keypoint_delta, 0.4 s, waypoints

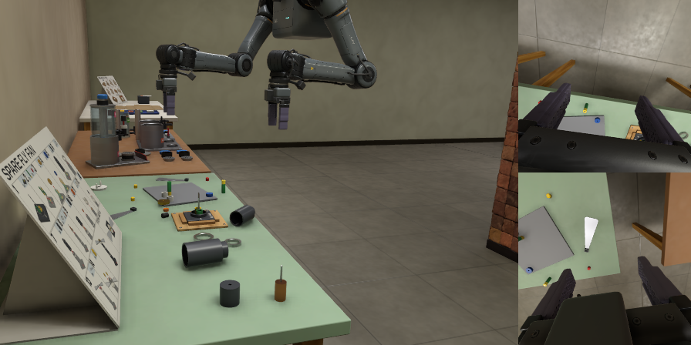R -337 178 1731, 0 100 0, -31 0 95, 94. L 69 192 1539, 0 100 0, 31 0 -95, 94. Base. Camera 438, 1 23 97, 100 -3 0

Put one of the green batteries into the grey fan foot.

L496505499484500538514500464
